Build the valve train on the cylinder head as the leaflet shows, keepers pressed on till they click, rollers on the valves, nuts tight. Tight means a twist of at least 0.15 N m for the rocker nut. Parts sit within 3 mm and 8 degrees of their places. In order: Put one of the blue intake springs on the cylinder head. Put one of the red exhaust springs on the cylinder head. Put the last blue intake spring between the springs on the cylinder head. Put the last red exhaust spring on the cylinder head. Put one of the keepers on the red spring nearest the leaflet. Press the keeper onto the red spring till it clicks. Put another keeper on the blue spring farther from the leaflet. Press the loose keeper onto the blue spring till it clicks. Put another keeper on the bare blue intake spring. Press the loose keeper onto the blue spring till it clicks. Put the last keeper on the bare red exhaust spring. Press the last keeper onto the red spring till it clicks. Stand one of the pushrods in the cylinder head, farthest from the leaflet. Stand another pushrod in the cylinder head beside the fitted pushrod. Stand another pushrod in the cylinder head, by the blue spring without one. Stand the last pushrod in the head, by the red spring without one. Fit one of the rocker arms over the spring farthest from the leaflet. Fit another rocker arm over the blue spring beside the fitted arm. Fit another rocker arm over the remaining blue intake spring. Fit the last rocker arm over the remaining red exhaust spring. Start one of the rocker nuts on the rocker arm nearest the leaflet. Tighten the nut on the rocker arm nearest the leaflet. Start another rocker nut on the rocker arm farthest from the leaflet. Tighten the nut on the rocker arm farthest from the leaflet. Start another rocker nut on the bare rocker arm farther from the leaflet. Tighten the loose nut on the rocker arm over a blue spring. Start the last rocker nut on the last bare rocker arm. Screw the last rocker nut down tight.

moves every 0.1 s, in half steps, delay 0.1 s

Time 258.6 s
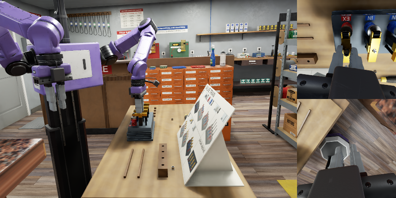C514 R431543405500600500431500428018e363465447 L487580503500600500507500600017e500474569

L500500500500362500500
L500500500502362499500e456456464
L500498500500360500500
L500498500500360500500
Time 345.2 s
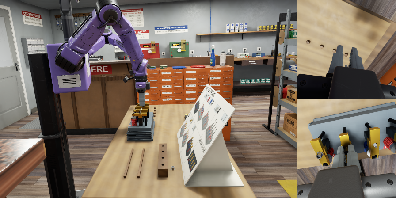C514 R490579533500600500474500404009e462462485 L479571620500600500487500599017e423480672

R500500500500636500500
R500500500500636500500e474470568
R500500500500636500500
R500500500499636498500e473478567
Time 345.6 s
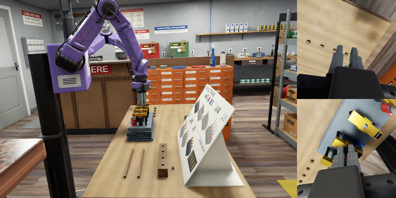C514 R490580533500600501413500451009e458456496 L479571620500600500487500599017e423480672

R500500500497636499500
R498500501498636501500e465484587
R498500501498628501500e458488601
R500500500499592498500
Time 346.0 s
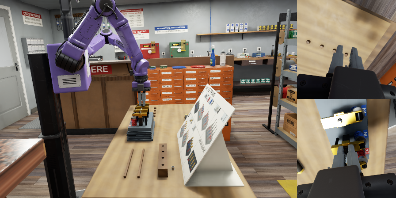C514 R490580533499600501404499527009e452453509 L479572620500600500487500599017e423480672

hold
hold
hold
hold
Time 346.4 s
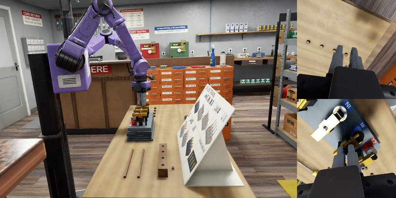C514 R490580533500600500417500555009e450453514 L479571620500600500487500599017e423480672

hold
R500500500500500500510
R500500500500500500508
hold
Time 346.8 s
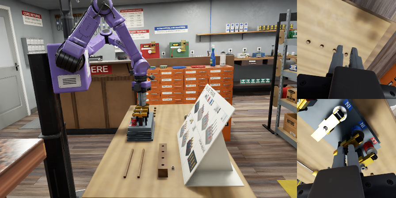C514 R490580533500600500417500555018e450453514 L479571620500600500487500599017e423480672

hold
R500500500500476500500
R500500500500434500500
R500500500500392500500
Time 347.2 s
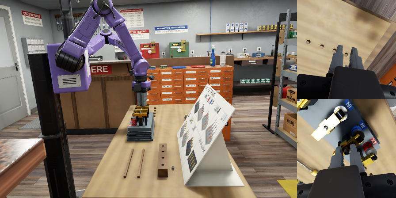C514 R490580533500600500410500545017e450453513 L479571620500600500487500599017e423480672

R500500500500370500500
R499500498500362500500
R499500498500362500500e528512438
R499500498500360500500
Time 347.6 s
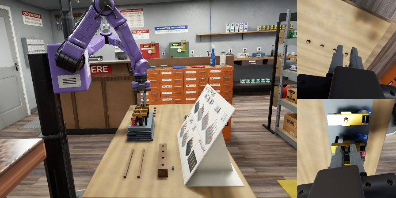C514 R489580533500600500405500470017e454454504 L479571620500600500487500599017e423480672

R500500500500360500500
R500500500500360500500e529524432
R500500500500362500500
R500500500500362500500e528534428
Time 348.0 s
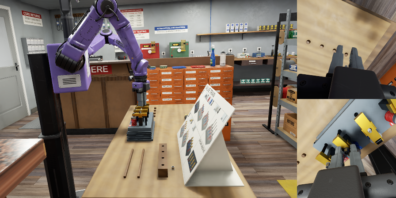C514 R489580533500600500456500410017e459457493 L479571620500600500487500599017e423480672

R500500500500362500500
R500500500500362500500e526544429
R500500500500362500500
R500500500500362500500e524548435
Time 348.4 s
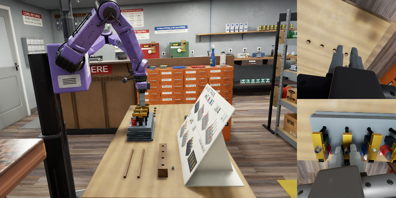C514 R489580533500600500534500406017e463464481 L479571620500600500487500599017e423480672

R500500500500360500500
R500500500500360500500e518550444
R500500500500360500500
R500500500500362500500e512550453
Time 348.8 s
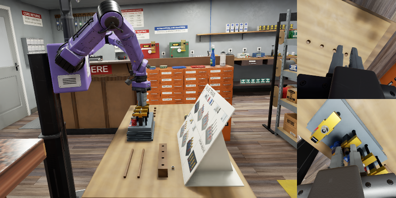C514 R489580533500600500592500460017e466472472 L479572620500600500487500599017e423480672

R500500500500362500500
R500500500500362500500e510548462
R500500500502360499500
R500500500502360499500
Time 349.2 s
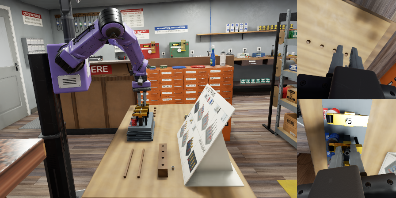C514 R489579533500600500593500538017e468480465 L479571620500600500487500599017e423480672

R500500500502360499500e505542472
R500500500500360500500
R500500500500360500500
R500500500500384500500e503532483
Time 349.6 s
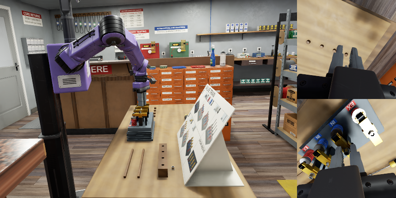C514 R489579533500600500546500589017e469485462 L479571620500600500487500599017e423480672

R500500500500428500500
hold
hold
R500500500502500499483
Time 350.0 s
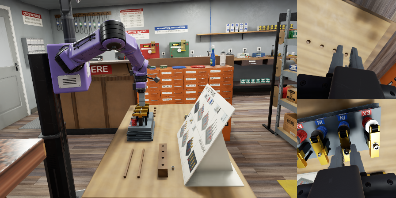C514 R490580533500600500506500600017e469489460 L479571620500600500487500599017e423480672

hold
hold
R500500500500500500500
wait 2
R500500500500544500500
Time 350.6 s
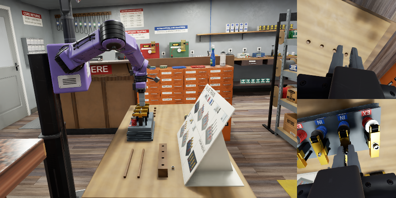C514 R490580533500600500506500600009e469489460 L479571620500600500487500599017e423480672

R500500500500586500500
R500500500500622500500e498468518
R500500500500632500500
R500500500500636500500e496466522
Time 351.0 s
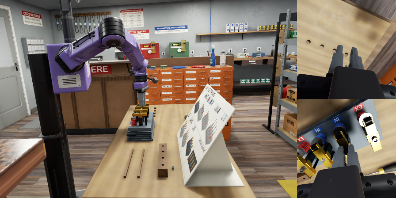C514 R490580533500600501551500586009e468484462 L479571620500600500487500599017e423480672

R500500500498636501500
R500500500498636501500e495462528
R500500500498636501500
R500500500500636500500
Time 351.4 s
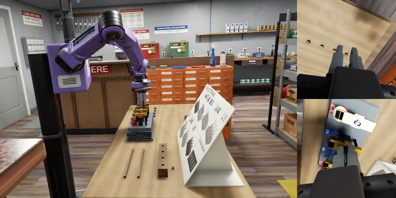C514 R490580533500600500597500525009e468478467 L479571620500600500487500599017e423480672

R500500500500636500500e490454538
R500500500500636500500
R500500500500636500500e487456545
R500500500500636500500
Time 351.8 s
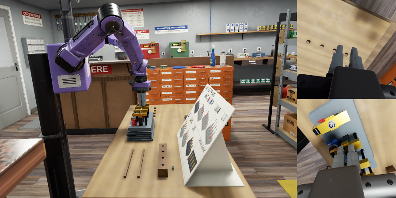C514 R490580533500600500586500450009e466470474 L479571620500600500487500599017e423480672

R500500500498636501500e484456555
R500500500498634501500
R498500501498634501500e480458562
R498500501500636500500
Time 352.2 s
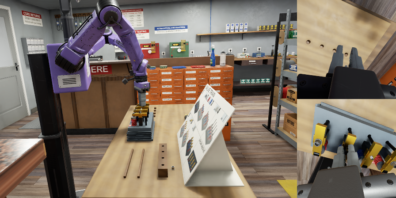C514 R490580533500600500526500403009e463463483 L479572620500600500487500599017e423480672

R498500501500636500500e475464566
R498500501500636500500
R498500501499634498500
R498500501499634498500e474476568
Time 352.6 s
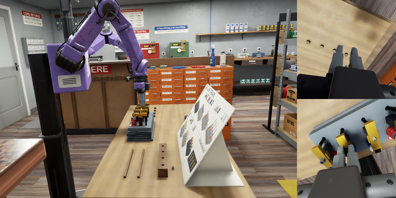C514 R490580533500600500450500413009e458457495 L479572620500600500487500599017e423480672

R498500501497634499500
R498500501500636500500
R498500501500636500500
R498500501500636500500
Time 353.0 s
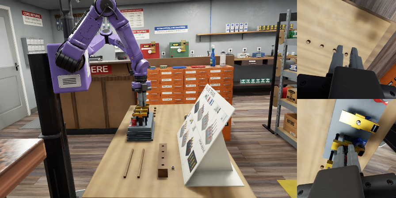C514 R490580533500600500403500474009e454454505 L479571620500600500487500599017e423480672

R498500501500634500500e476494557
R498500501500634500500
R500500500498628501500e471500564
R500500500498592501500
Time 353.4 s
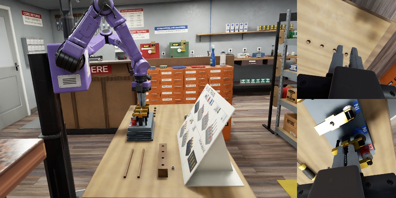C514 R490580533500600501413499550009e450453515 L479571620500600500487500599017e423480672

hold
R500500500499516498500
hold
hold
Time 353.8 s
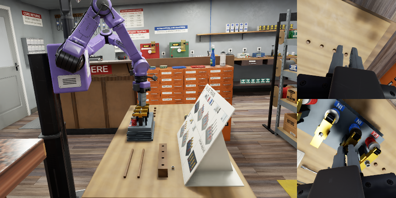C514 R490580533500600500432500574009e448453519 L479571620500600500487500599017e423480672

hold
R500500500500500500510
R500500500500500500508
hold
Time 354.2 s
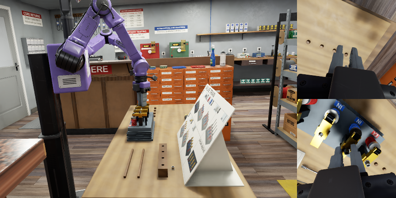C514 R490580533500600500432500574019e448453519 L479571620500600500487500599017e423480672

hold
R500500500500476500500
R500500500500432500500
R500500500500392500500
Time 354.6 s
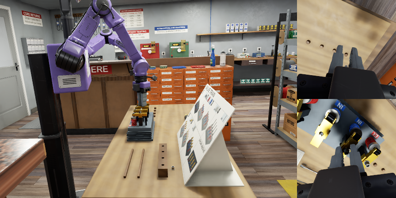C514 R490580533500600500424500565017e448453518 L479571620500600500487500599017e423480672

R500500500500370500500
R500500500500362500500e526502442
R500500500500362500500
R500500500500362500500
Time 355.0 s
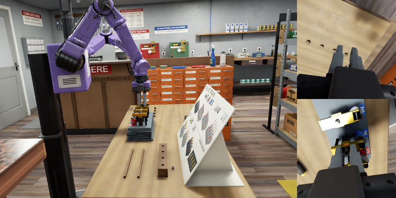C514 R490580533500600500400500493017e452454509 L479572620500600500487500599017e423480672

R500500500500362500500
R500500500500360500500e529514432
R500500500500360500500
R499500498500362500500
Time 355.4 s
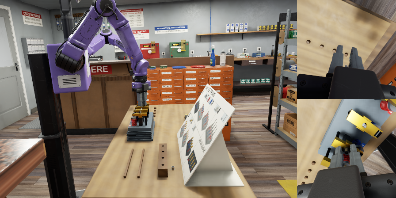C514 R489580533500600500436500423017e457456498 L479571620500600500487500599017e423480672

R500500500500362500500e528528428
R500500500500362500500
R500500500500362500500
R502500499500362500500e525542430
